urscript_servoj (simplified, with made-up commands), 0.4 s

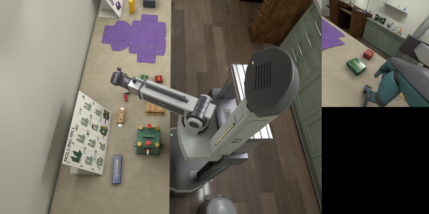R joints 28 84 54 -32 -108 146, 410 -324 77, 1 -24 -97, -99 -11 2, 21, tips 15 20 122, 15 75 123, 6 37 87, -8 31 78, -18 32 70. Torso joints 704. Base. Camera 347 525 1370, -7 -47 -88, -100 3 6
servoj([0.4910, 1.4616, 0.054, -0.5592, -1.8918, 2.5544])
rq_move(199)
set_thumb([0.015, 0.020, 0.122])
set_index([0.015, 0.075, 0.123])
set_middle([0.006, 0.037, 0.087])
set_ring([-0.008, 0.031, 0.078])
set_little([-0.018, 0.032, 0.070])
set_torso([0.704])
set_base([0.000, 0.000, 0.0000])

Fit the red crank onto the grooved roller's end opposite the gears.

servoj([0.4925, 1.4413, 0.056, -0.5543, -1.8723, 2.5647])
rq_move(198)
set_little([-0.018, 0.032, 0.071])
set_base([0.000, 0.000, -0.0001])
